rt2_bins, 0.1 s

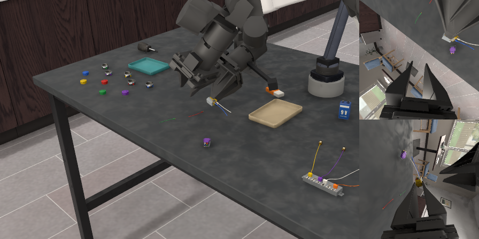R 388 2 98, 92 0 -40, 37 34 86, 16. L 468 9 148, 42 -42 -80, -27 79 -55, 30. Camera 963 876 597, -42 -78 -47, -86 50 -7

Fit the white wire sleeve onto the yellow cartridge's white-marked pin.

0 123 131 127 125 136 134 209 128 129 126 133 125 115 153
